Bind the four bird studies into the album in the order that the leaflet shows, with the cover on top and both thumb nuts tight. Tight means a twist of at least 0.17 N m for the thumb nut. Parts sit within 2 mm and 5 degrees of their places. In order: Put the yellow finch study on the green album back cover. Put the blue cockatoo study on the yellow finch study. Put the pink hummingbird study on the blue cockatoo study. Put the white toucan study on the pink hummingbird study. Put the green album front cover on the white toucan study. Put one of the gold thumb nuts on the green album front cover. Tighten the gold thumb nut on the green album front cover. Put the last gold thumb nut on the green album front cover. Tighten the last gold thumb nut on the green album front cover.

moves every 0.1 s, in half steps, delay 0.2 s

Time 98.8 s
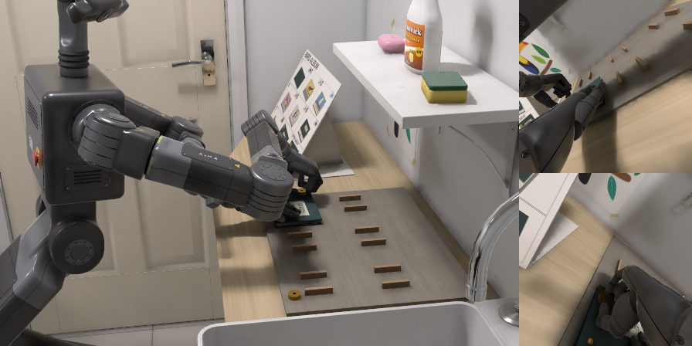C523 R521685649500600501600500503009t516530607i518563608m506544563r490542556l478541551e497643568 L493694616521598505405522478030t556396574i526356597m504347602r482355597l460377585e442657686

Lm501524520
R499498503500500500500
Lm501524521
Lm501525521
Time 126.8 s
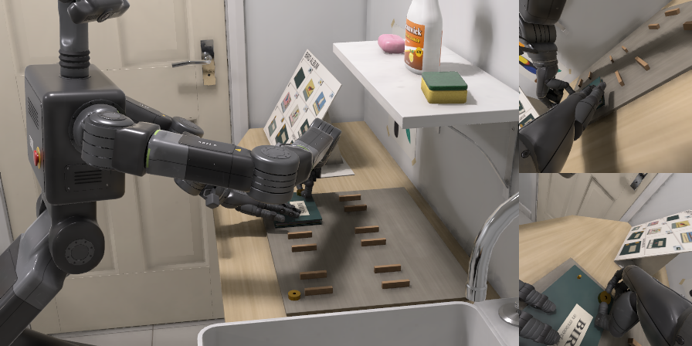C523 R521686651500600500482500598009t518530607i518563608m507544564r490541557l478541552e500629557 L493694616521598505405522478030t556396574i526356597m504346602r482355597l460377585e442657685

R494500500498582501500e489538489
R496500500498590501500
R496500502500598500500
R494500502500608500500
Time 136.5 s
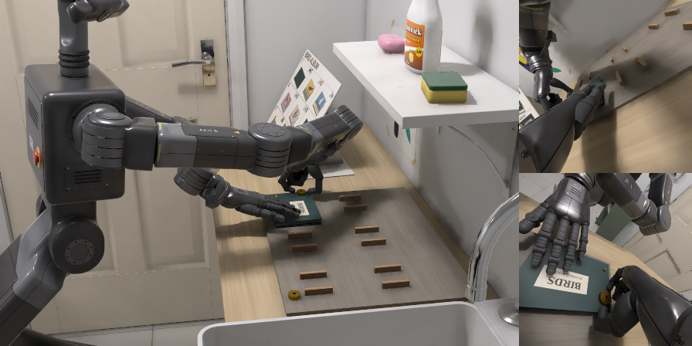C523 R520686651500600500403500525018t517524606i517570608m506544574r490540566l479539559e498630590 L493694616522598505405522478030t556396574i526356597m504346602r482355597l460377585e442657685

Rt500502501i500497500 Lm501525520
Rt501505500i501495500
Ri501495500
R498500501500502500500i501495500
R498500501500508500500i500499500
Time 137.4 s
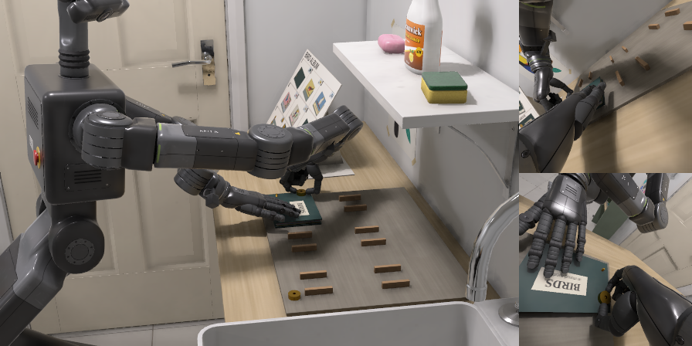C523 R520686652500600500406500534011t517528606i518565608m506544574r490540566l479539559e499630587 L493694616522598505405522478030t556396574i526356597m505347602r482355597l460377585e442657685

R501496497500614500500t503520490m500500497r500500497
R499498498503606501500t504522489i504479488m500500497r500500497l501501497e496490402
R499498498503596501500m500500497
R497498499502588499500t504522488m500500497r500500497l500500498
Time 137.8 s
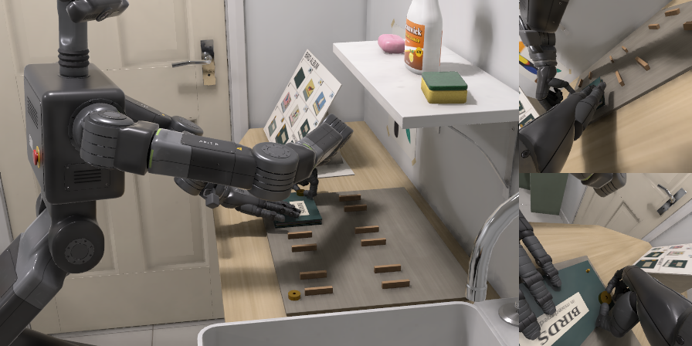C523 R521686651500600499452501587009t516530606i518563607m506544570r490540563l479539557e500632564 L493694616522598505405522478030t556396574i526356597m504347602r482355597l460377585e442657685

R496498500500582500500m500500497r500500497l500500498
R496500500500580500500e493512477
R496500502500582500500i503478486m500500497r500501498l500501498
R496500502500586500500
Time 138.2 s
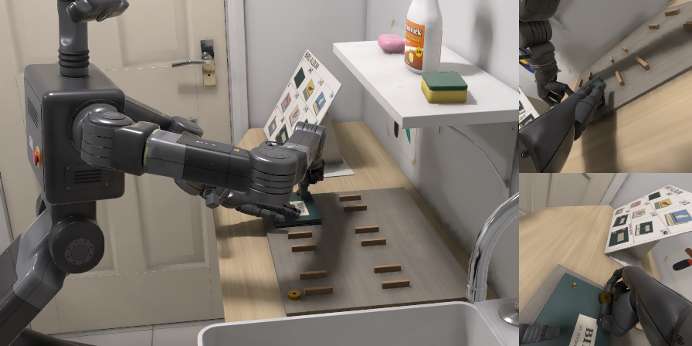C523 R521686650500600499512501599008t516530607i519563608m506544567r490540560l479540554e500628553 L493694616522598505405522478030t556396574i526356597m504347602r482355597l460377585e442657685

R496500502500592500500
R494500502500604500500t505522487m500501499r499501499l500501499
R496500502499614498500
R497500503499614498500
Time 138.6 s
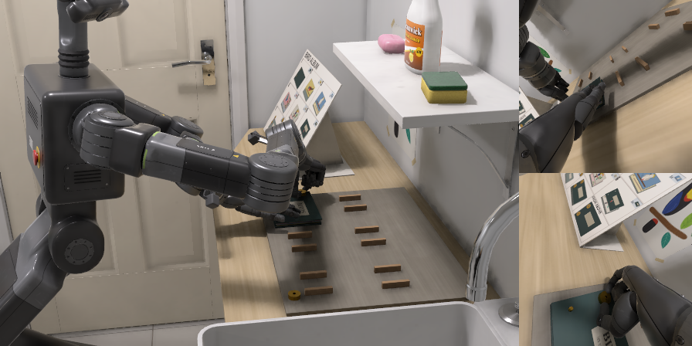C523 R521686650499600500566501576008t516530607i519563608m506544564r490541558l479540552e499632553 L493694616522598505405522478030t556396574i526356597m504347602r482355597l460377585e442657685

R497500503499600498500t505522487r500501499l500501499
R498500505500560500500
R500500504498524501500
hold
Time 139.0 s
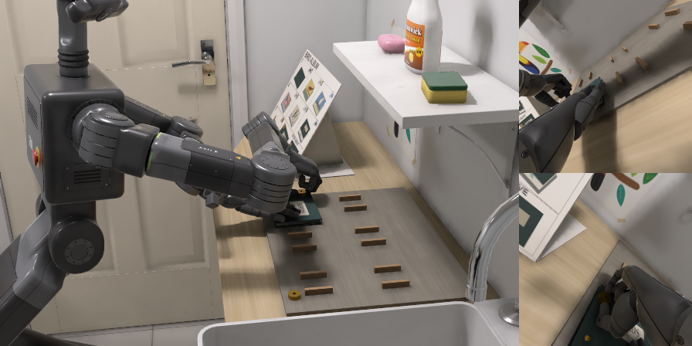C523 R520686650500600501599500511009t516530607i519563608m506545563r490541557l478542551e499638567 L493694616522598505405522478030t556396574i526356597m504347602r482355597l460377585e442657685

hold
R501500502500500500500
hold
hold
hold
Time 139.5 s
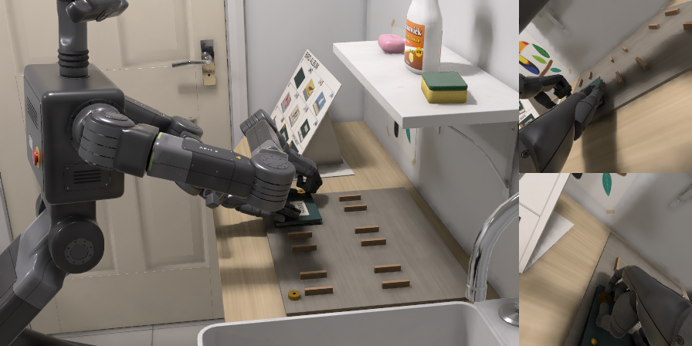C523 R520686650500600501600500500009t516530607i518563608m506545563r490542556l478542551e499639570 L493694616521598505405522478030t556396574i526356597m504347602r482355597l460377585e442657685

hold
R501500502
Lm502524519
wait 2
R499500503500496500500t504514493i502486493r500501500
R500500504499488498500t500503499i500497499r500501500
R500498506500456500500t500499500i500501500r500499500 Lm501524520
R502496506500422500500t500498500i500502500r500499500
R502496504500398500500t500497500i500502500e501474419
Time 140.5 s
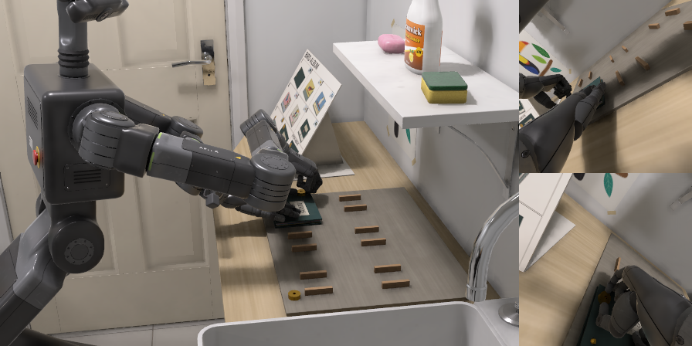C523 R520686650500600500600500503009t516530607i518563608m506545563r490542556l478542551e499639569 L493694616521598505405522478030t556396574i526356597m505347602r482355597l460377585e442657685

R501496502500388500500t500497500i500502499
R503496501500394500500t499494500i499505499m500499503r500499502l500499502e500460442
R503496501502406499500t500497500m500499507r500499503l500499503 Lm501525521
R502498504502412499500i499503500m500498507r500499507l501498506
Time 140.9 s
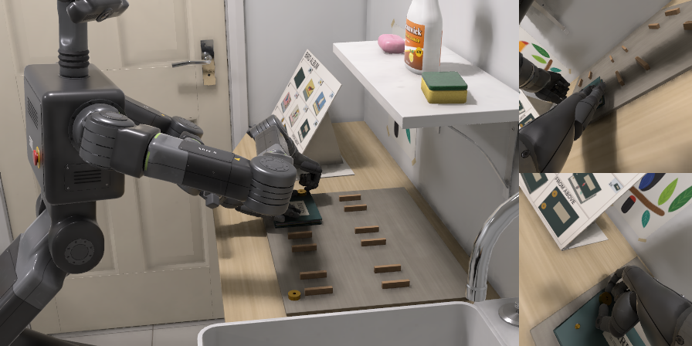C523 R520685650500600499578501562013t516527607i518566608m506545563r490542556l478542551e499635556 L493694616521598505405522478030t556396574i526356597m505346601r482355597l460377585e442657685

R501500502503416501500t501501499m500500506l500499503
R502498504503418501500m500500505
R502496504502416499500r500500502l501499503
R499500503500412500500r500500502e508508544
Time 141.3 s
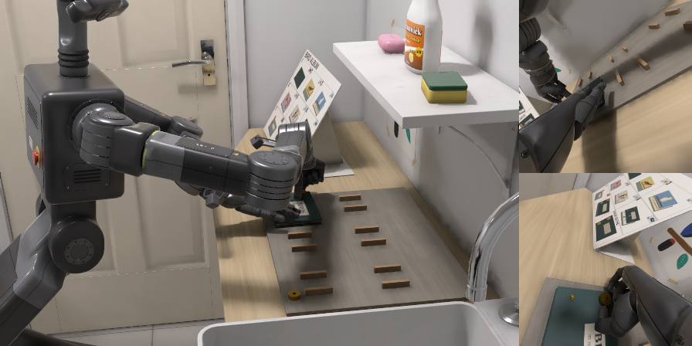C523 R521685651500600499527501596018t516524607i517570608m506543570r490540562l478540556e499630552 L493694616521598505405522478030t556396574i526356597m504346601r482355597l460377585e442657685

R497500503500406500500r500500502l501499503
R498500505500400500500r500500502l500500502
R497500503500388500500e504498609 Lm501526521
R497502503500384500500
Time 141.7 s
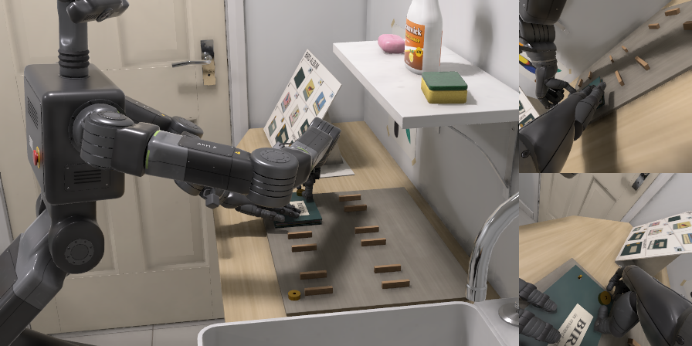C523 R521685651500600500467501594018t517524606i517570608m506543574r490540565l479539558e500632560 L493694616521598505405522478030t556396574i526356597m504346601r482355597l460377585e442657685

R497500503500388500500
R496500502500414500500
R496498500497452499500
hold
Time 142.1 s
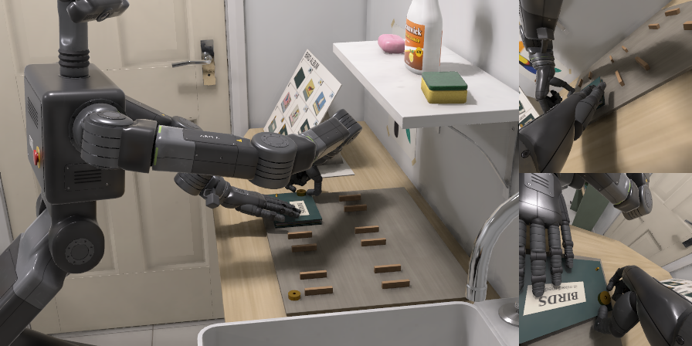C523 R521686651500600501415499553017t517524606i517570608m506543574r490540566l479539560e500631583 L493694616521598505405522478030t556396574i526356597m504346602r482355597l460377585e442657685

hold
hold
R500500500t500502500i500498500
Rt501505500i501495500
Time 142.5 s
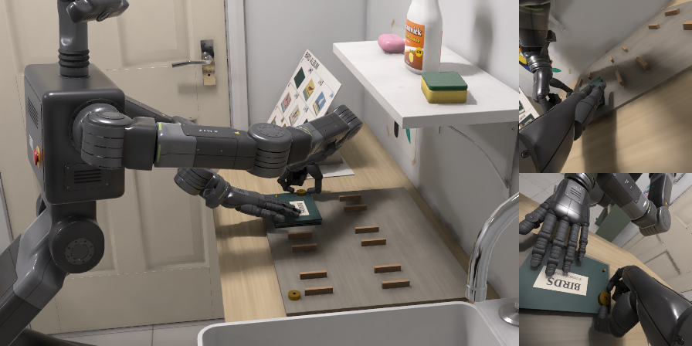C523 R520686651500600500403500525017t517524606i517570608m506543574r490540566l479539560e498630590 L493694616521598505405522478030t556396574i526356597m504346602r482355597l460377585e442657685

R500500500500502500500
R500500500500508500500i501495500
R500500500500534500500t500497500i500495500
R500498500500566500500i499500500e514508418
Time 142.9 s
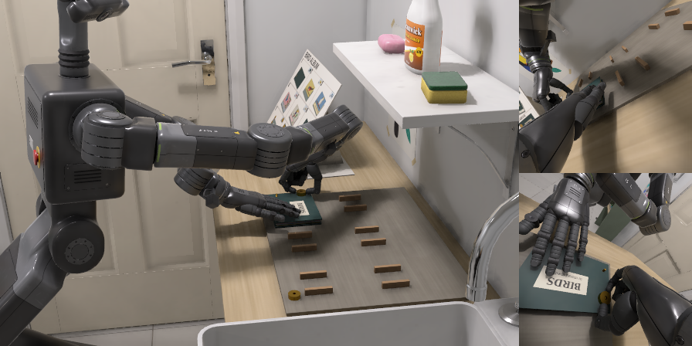C523 R520686651500600500404500526012t517528606i518566608m506543574r490540566l479539560e498630590 L493694616521598505405522478030t556396574i526356597m504346602r482355597l460377585e442657685

R501498497500596500500t501506497i501493496m500500499r500500498l500500499
R503498497502614499500t502516494i503486492m500500497r500500497l500500497
R501498497502614499500t502523490i504480488l501500497e500498379
R501496497503606501500m500500497r500500497
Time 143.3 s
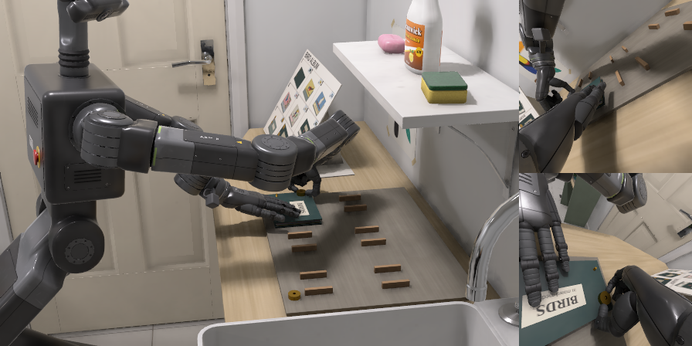C523 R521686651500600499428501569010t517528605i518563607m506543573r490540565l479539559e500632577 L493694616521598505405522478030t556396574i526356597m505346602r482355597l460377585e442657685

R499498498503596501500t503521490i504479488m500500497r500500497l501501498
R497498499503588501500t503521489i503478487m500500497l500500498
R497498499502582499500m500500497r500500497l500500498
R496500502500578500500m500500497r500500497l500500498e495506478
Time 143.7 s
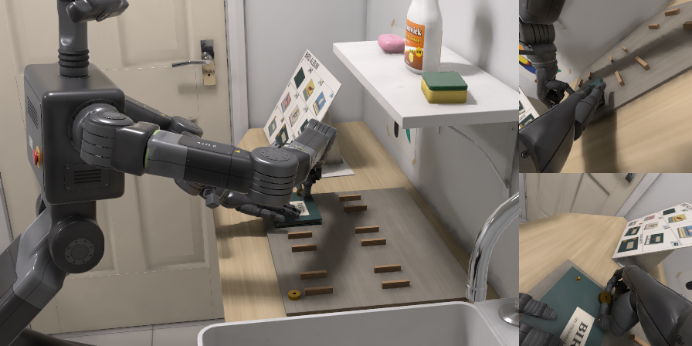C523 R521686651500600499491501600009t517530606i518563608m506543569r490540562l479540556e500630557 L493694616521598505405522478030t556396574i526356597m504346602r482355597l460377585e442657685

R496500500500582500500e494524492
R496500500500586500500m500500497r500501497l500501498
R496500500500592500500
R496502502498604501500
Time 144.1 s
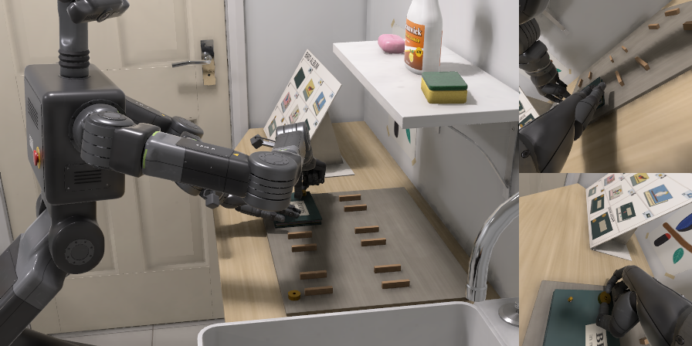C523 R521686650500600500540500592008t516530607i519563608m506543566r490540559l479540554e499630551 L493694616522598505405522478030t556396574i526356597m504346602r482355597l460377585e442657685

R496502502498614501500t504521488i503478485m500501498r499501499l500501499
R494500502500614500500e502526588
R496500502499600498500
R497500503497560499500m500501500r500502499l500501499
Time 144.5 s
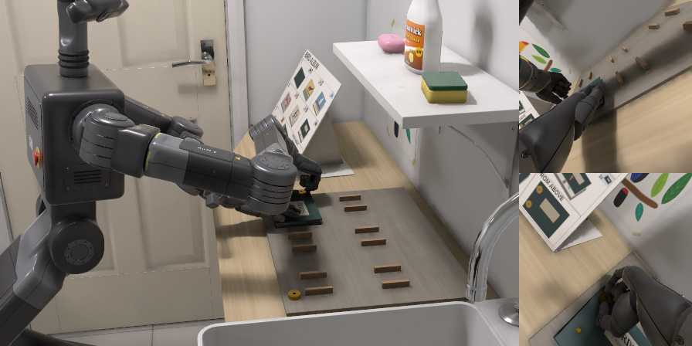C523 R521686650499600501593500536008t516530607i519563608m506544563r490541557l478541552e499635559 L493694616521598505405522478030t556396574i526356597m504346602r482355597l460377585e442657686

hold
hold
R499500503498496501500t505519489i503480487
R500500504498488501500t502509496i501490495
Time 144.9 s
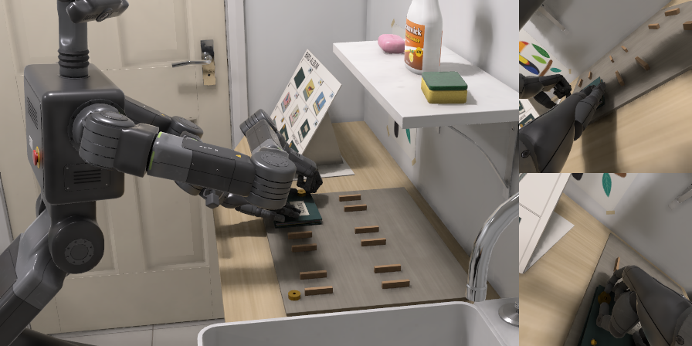C523 R520686650500600501600500501009t516530607i519563609m506545563r490543556l478542551e499638570 L493694616521598505405522478030t556396574i526356597m504346602r482355597l460377585e442657685

R500500504498458501500t500499500i501500500
R500498504500422500500i501501500e502480436
R502498504500396500500t499498500i500502500
R501496502500388500500t499497500i500502500e499468425
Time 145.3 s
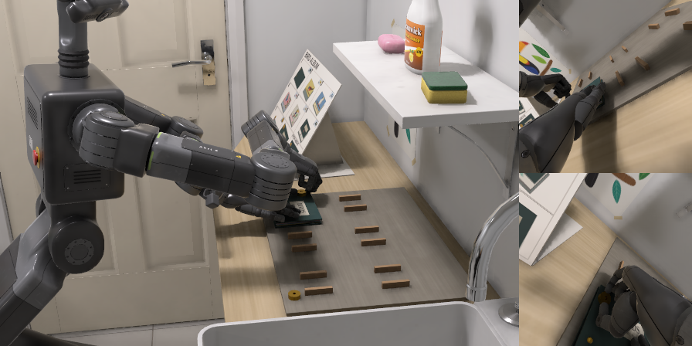C523 R520686650500600500598500520010t517529607i519564609m506545563r490543556l478542551e499638567 L493694616521598505405522478030t556396574i526356597m504346602r482355597l460377585e442657685

R502496499500394500500t499496500i500504500e500462442
R503496501502406499500t500494500i499505499m500499505r500500503l500500503
R503496503502412499500t500497500i498504499m500500506r500498506l501498505
R502498504502416499500t501499499m500500506r500496505l501497506
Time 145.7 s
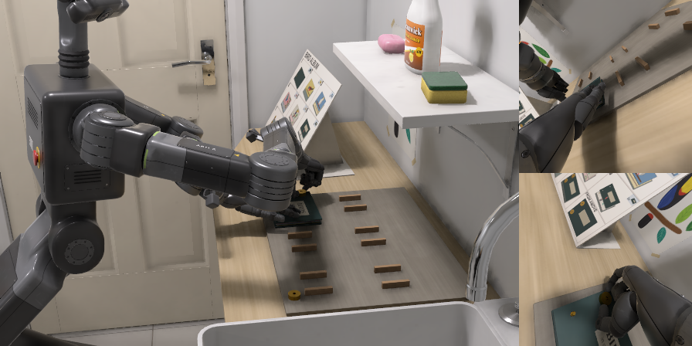C523 R520685650500600499560501580016t516526607i519567609m506545563r490543556l478542551e499632554 L493694616521598505405522478030t556396574i526356597m504347602r482355597l460377585e442657686

R503498503503418501500i499500500m500500506r500498505l500498503
R502498504501418502500t501501500m500499505r500501503l500500502
R499500503500414500500m500499504r500501504l500500502e506510541
R497500503500408500500r500500502
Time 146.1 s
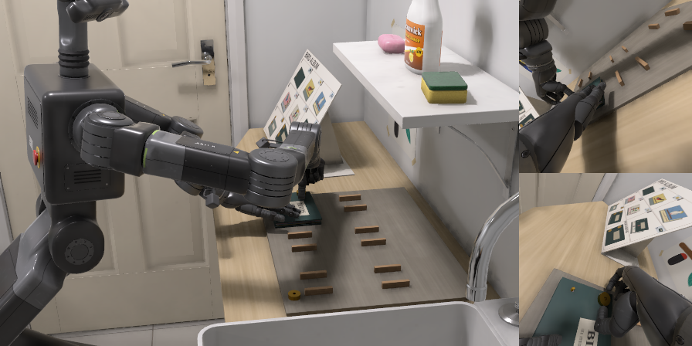C523 R521685651500600500506500600019t516523606i517570608m506544571r490540562l478540557e499629553 L493694616521598505405522478030t556396574i526356597m504347602r482355597l460377585e442657685

R499498503500402500500e507506579
R497500503500390500500r500499501l501500501
R497500503502384499500
R495502504500388500500r500500501
